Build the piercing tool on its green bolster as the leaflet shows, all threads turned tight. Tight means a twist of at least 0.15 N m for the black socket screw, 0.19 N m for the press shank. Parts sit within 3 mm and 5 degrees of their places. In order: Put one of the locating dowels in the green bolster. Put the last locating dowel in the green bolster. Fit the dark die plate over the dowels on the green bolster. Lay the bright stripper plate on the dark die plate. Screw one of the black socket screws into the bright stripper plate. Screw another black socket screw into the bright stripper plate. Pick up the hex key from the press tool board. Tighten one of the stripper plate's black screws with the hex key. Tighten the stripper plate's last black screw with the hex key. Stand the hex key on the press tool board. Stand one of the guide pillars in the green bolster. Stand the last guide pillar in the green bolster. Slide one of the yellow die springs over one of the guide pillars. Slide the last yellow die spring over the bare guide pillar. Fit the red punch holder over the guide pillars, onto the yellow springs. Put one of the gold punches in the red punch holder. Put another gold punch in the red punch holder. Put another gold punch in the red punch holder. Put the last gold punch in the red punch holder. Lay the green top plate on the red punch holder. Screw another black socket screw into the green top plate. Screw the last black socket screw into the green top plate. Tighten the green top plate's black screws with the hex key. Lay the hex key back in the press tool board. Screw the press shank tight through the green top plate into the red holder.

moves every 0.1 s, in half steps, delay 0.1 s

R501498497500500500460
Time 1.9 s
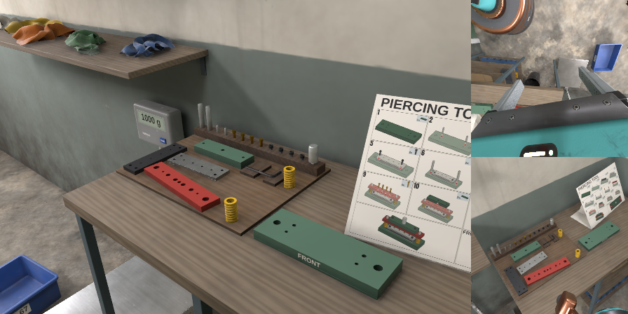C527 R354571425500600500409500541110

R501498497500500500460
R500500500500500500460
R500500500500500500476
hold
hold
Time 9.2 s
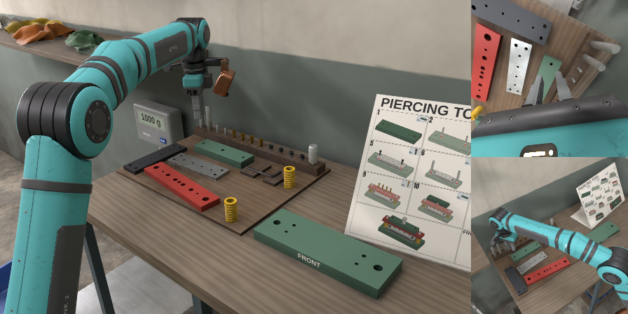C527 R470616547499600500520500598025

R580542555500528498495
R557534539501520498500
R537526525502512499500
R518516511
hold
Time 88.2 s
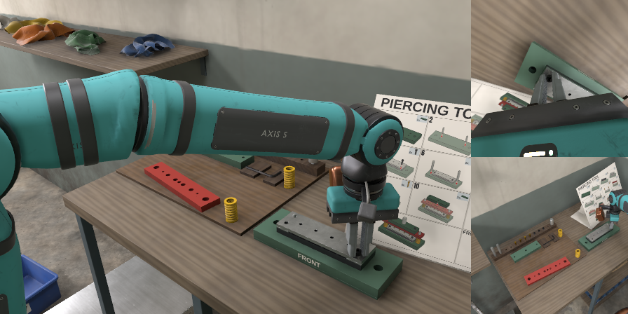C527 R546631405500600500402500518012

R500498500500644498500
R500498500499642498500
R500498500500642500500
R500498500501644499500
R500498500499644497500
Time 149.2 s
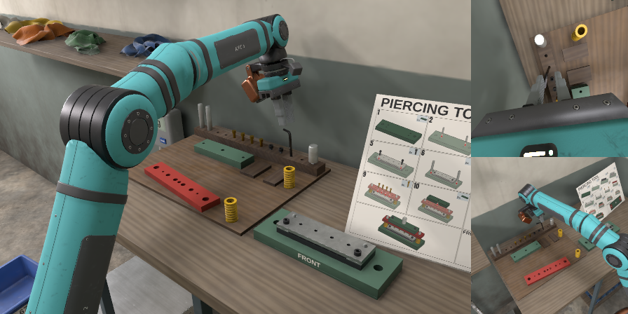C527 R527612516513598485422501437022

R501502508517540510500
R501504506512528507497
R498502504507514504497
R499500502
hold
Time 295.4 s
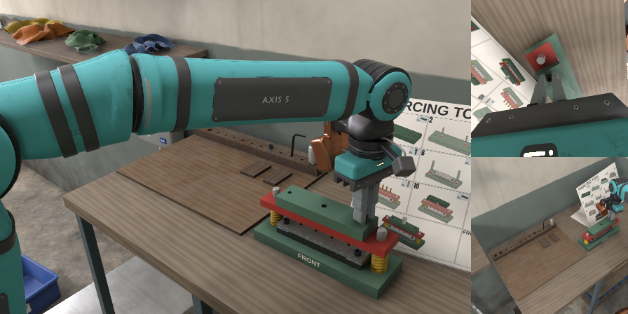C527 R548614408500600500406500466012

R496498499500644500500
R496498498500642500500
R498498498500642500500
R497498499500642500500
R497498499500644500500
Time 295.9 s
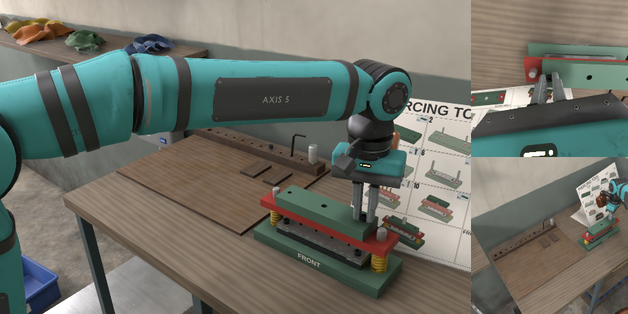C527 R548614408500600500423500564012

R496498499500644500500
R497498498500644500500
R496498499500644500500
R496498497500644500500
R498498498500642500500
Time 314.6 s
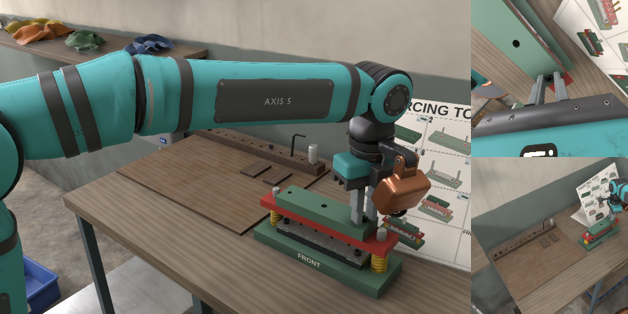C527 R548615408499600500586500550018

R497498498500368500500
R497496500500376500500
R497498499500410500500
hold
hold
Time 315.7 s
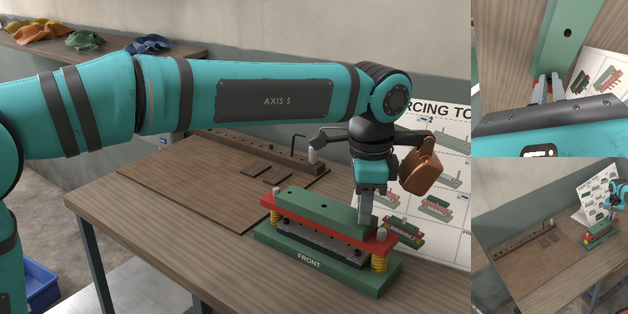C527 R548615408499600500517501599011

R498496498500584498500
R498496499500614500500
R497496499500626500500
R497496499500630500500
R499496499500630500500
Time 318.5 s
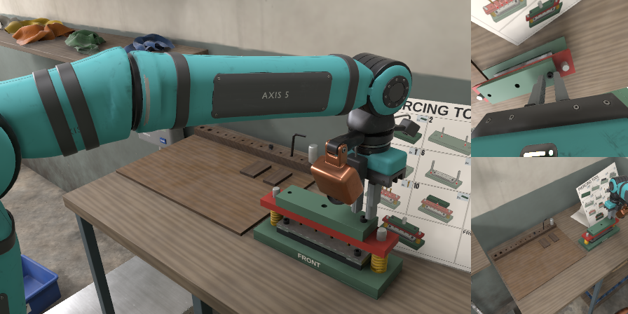C527 R547610409500600500566500425018

R479482568500424500500
R478496575500416500500
R476504579500412500500
R476508580502410499500
R475510579502410499500
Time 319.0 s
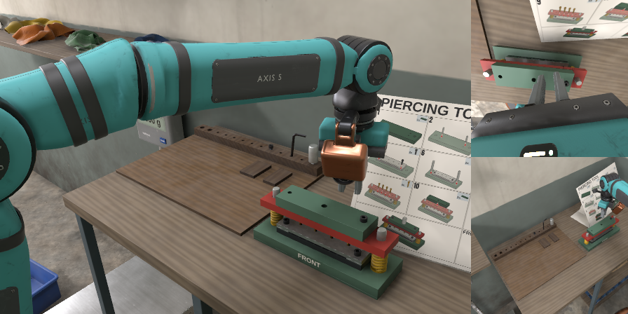C527 R544608424500600499596500473018

R474508579502412500500
R474508580500412500500
R476510579500412500500
R476510579500412500500
R475510578502412501500
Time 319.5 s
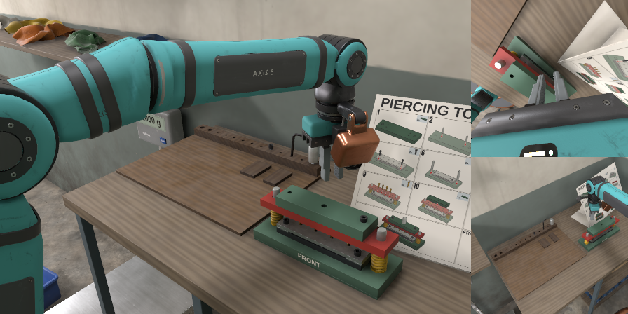C527 R539610441500600499593500537018

R476510579502412501500
R476508579502412501500
R476508579501412498500
R474508578501412499500
R475510579502412499500
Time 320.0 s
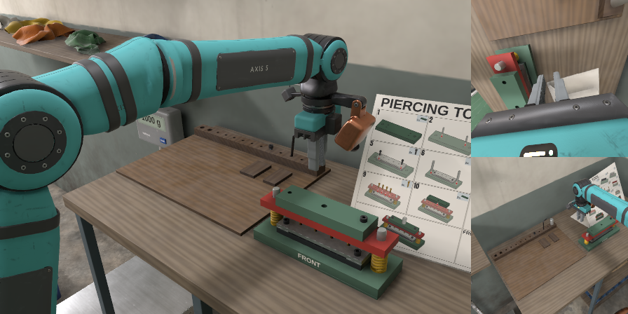C527 R534613458500600499552501585018

R476508578500412500500
R476510579500412500500
R475510580500412500500
R476508581502412500500
R476510579502412500500
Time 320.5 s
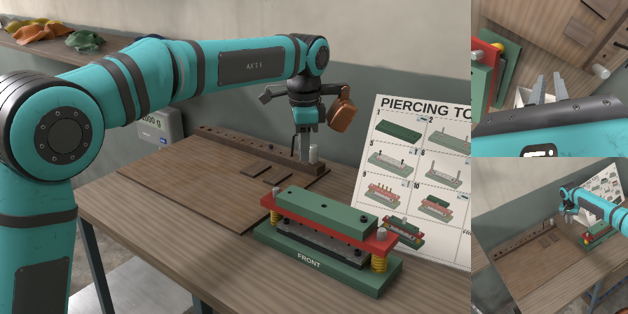C527 R530615475500600499490501600018

R475510579502412500503
R475510578500412500500
R476510579500412500500
R475508579500412500500
R477510579502412501500
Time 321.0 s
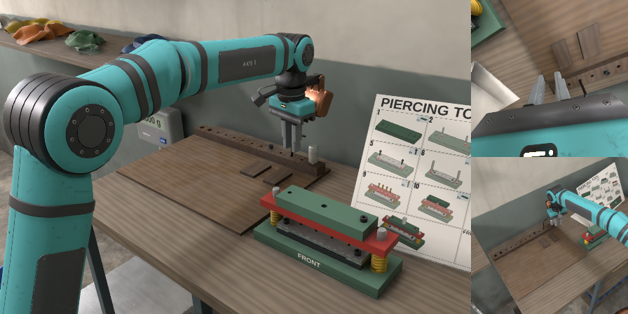C527 R525618492500600499432501574021

R476508579501412501500
R477510579501412502500
R475510578500412500500
R475510579500412500500
R476510578500412500500
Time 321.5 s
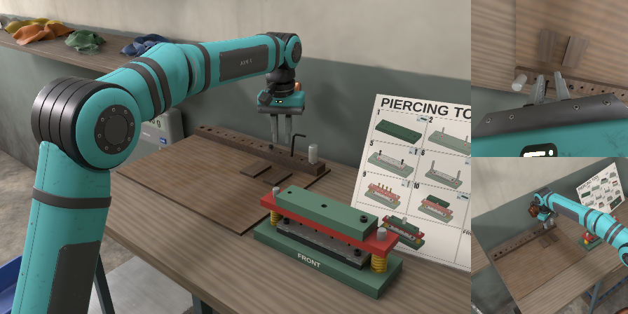C527 R520620508500600499402500518021

R477514577502414500500
R479516570502420500500
R482518560502430500500
R486518544500448500500
R489518530500466500500
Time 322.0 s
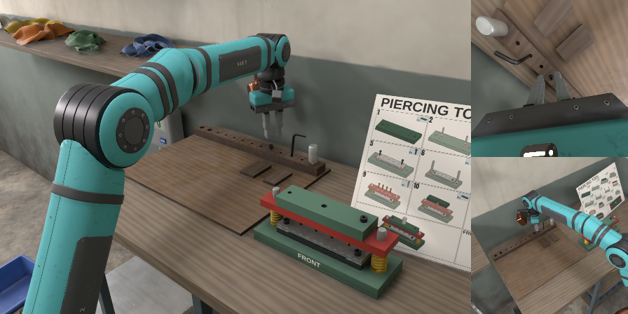C527 R516624523500600500408500461021

R493512515
hold
hold
hold
hold
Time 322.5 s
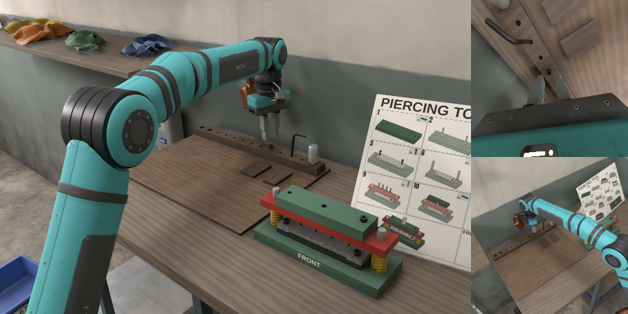C527 R516626526500600500413500451021

hold
hold
R501498498
hold
hold
R498498499
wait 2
R498514499
R498530499
R498538499
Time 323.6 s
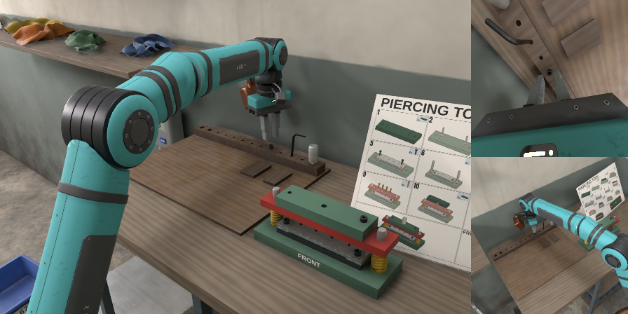C527 R516628526500600500413500451021

R498532499
R499520497
hold
hold
R498496499500498500479
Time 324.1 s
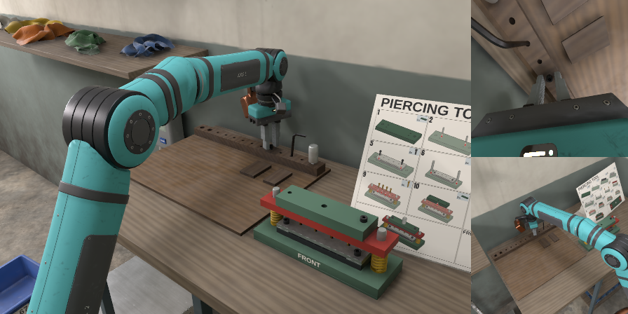C527 R516634526500600500413500451021

hold
hold
hold
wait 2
R498486499
R498472499
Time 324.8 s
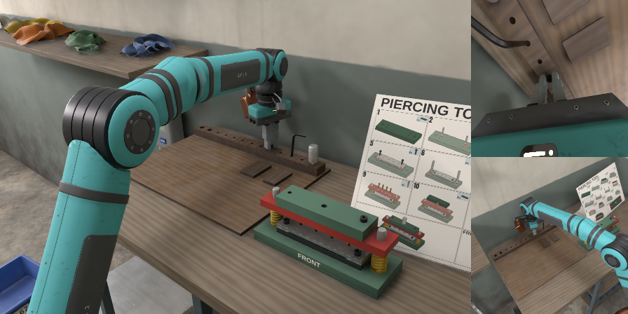C527 R516633526500600500413500451012

R498454499
R498440499
R499418497
R498398492500498500500
R499392465500486500500
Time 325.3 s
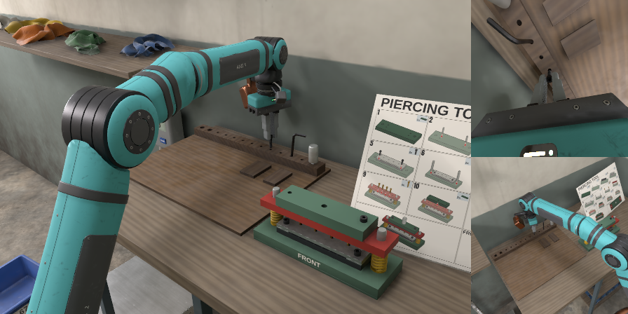C527 R516622526500600500413500451012

R499400433500470500500
R501428396500452500500
R502454374500440500500
R504476361500434500500
R505484357500432500500
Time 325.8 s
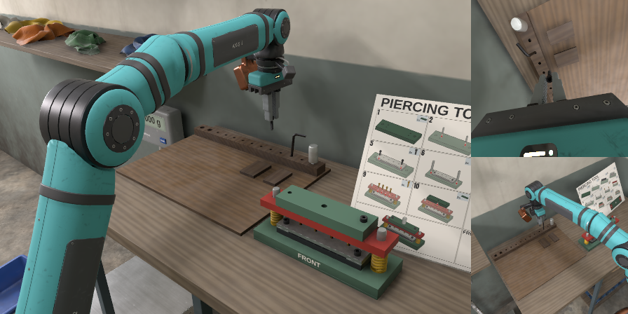C527 R516606509500600500430501428012

R504486356500432500500
R502486356497432500500
R503488356497432499500
R502488357497432499500
R503488356500432500500
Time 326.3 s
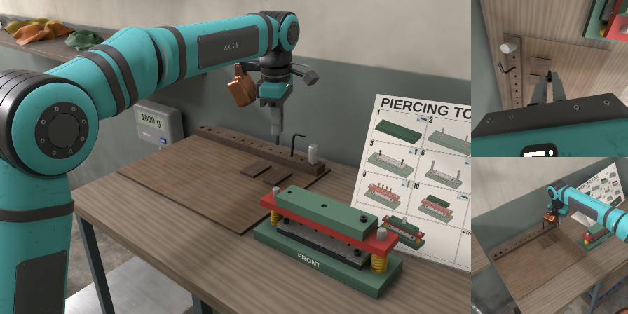C527 R517604479500600500473500404012

R503488356500432500500
R503488355498432500500
R503490358498434498500
R502494370498440498500
R502500389498448500500
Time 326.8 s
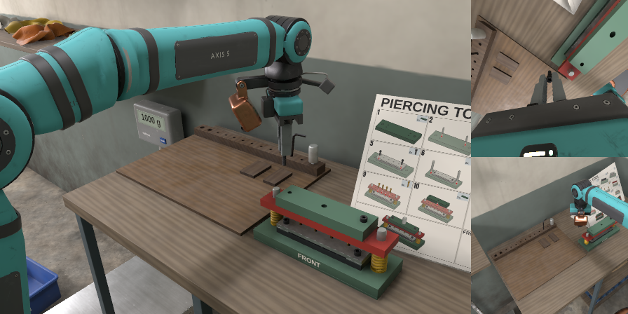C527 R518602449500600501522501402012

R499506419498462499500
R500512447498474499500
R499508471
hold
hold
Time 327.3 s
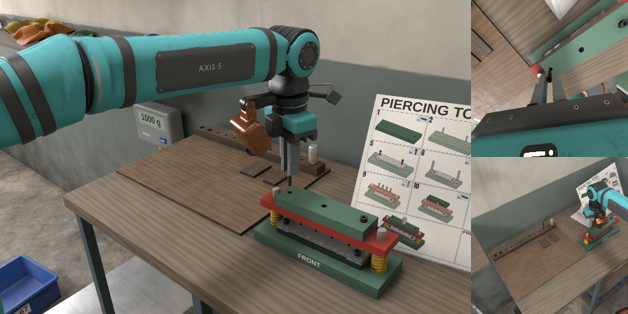C527 R519604435500600500544500410012

hold
hold
R498508499
R498520499
R498534499
R496538498
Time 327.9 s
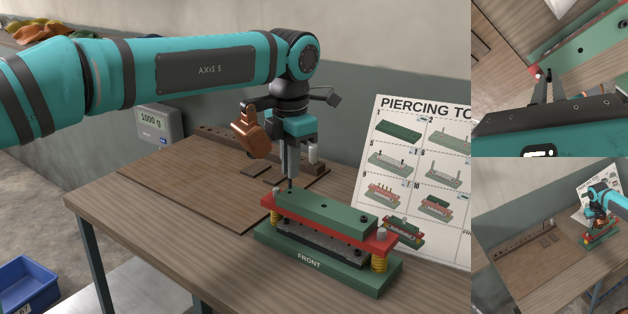C527 R519606435500600500544500410012

R496538498
R496534498
R498522499
R498510499
hold
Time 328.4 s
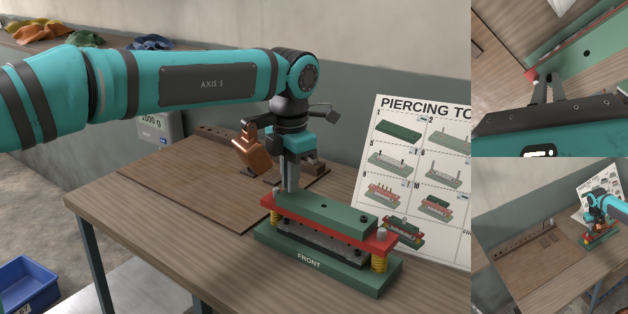C527 R519614435500600500544500410012

hold
R498500499500546500500
R498500499500592500500
R498500499500628500500
R498500500500638500500
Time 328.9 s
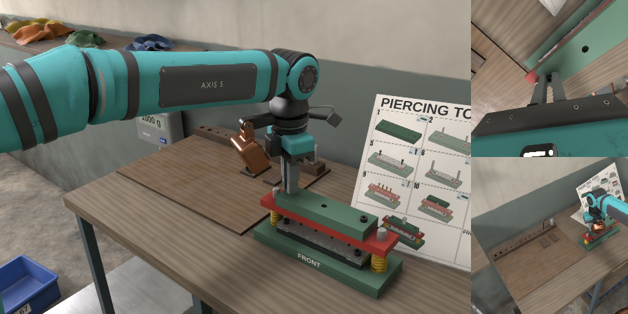C527 R519614435500600500515500401012

R498500498500642500500
R498500498500644500500
R497500499502644499500
R497500499502644499500
R497500500501644499500
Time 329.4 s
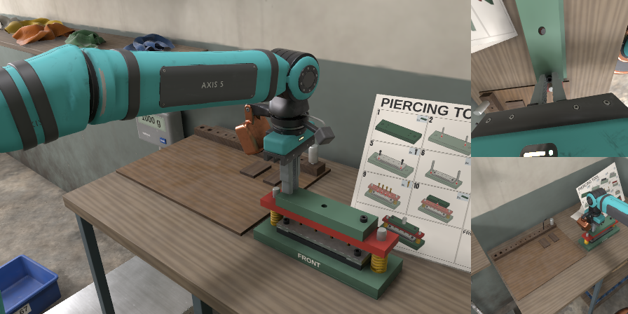C527 R519614435500600500423500436012

R498500499500644500500
R498500499500644500500
R498500500500644500500
R500500500500644498500
R500500500500644498500
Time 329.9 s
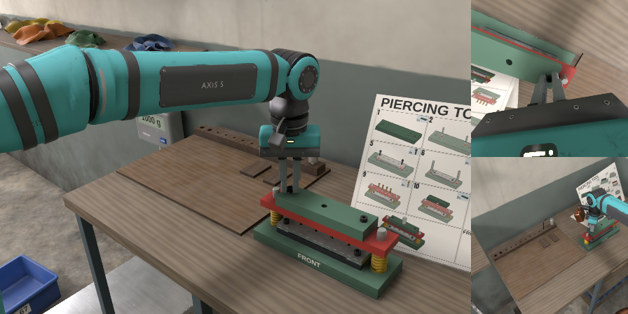C527 R518614435500600500406500534012

R500500500499644498500
R500500500502644499500
R500500500501644498500
R500500500501644498500
R501500498498644499500
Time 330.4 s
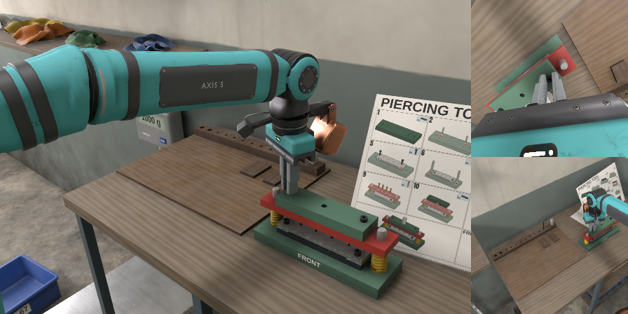C527 R518614435499600500481500598012

R500500498500644500500
R500500498500644500500
R499500498500644500500
R501500497498644501500
R500500497497644500500
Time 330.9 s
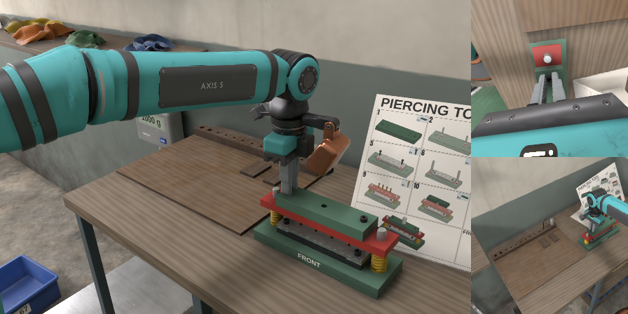C527 R518614435500600501575500566012

R500500497497644500500
R499500497498644499500
R498500498500644500500
R498500496500636500500
R499500496500598500500
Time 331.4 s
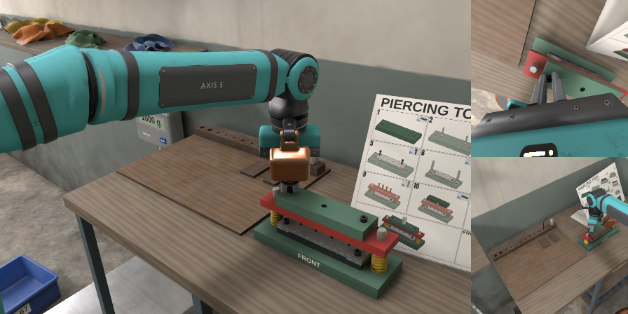C527 R519614435500600500595500469012

R498500496
R498500497498520501500
hold
hold
hold
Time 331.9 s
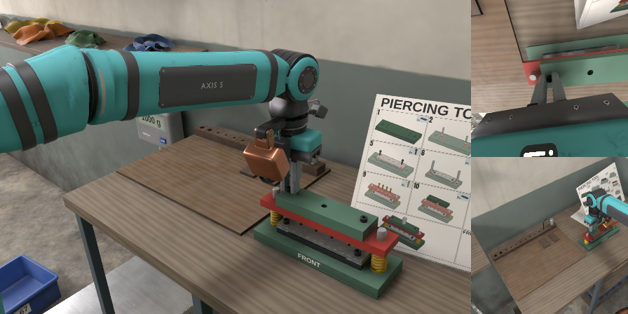C527 R519614435500600500580500440012

R498500497500500500510
R498500497500500500506
hold
hold
R497498500500476500500
